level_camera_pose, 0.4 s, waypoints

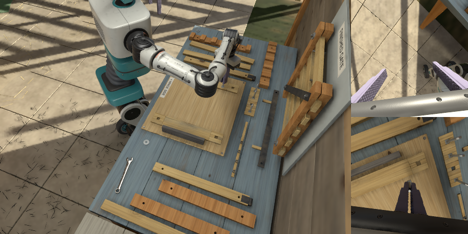R 254 930 906, 4 100 -7, 62 -8 -78, 6. L -136 895 1543, 0 100 0, 47 0 -88, 128. Base. Camera 1023, 0 81 58, 100 0 0
R564733477504600493562492422006 L466724636500600500547500412128 B500500500

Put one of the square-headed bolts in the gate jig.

R533733495505599488562487423000
